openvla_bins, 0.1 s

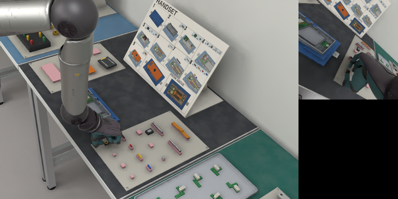R -141 145 1313, -8 76 64, 82 -32 48, 11, tips 18 29 106, 18 65 108, 7 43 74, -10 40 66, -21 39 60. Base. Camera 979, 7 -76 -64

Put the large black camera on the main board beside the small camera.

128 128 128 128 128 128 15 128 132 128 128 124 128 128 128 128 128 128 128 128 128 128 128 128 128
